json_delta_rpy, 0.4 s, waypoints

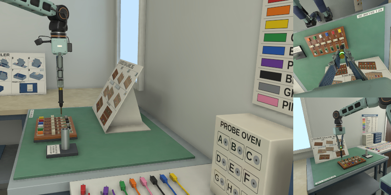R 442 260 189, 0 0 -100, 0 100 0, 16. Base. Camera 396 -974 374, 33 92 -20, 94 -33 3

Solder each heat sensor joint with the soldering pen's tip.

{"arm": {"position": {"x": -0.4, "y": -33.2, "z": -6.6}, "rotation": {"roll": 0.0, "pitch": 0.0, "yaw": -0.1}, "grip": 0.00}}
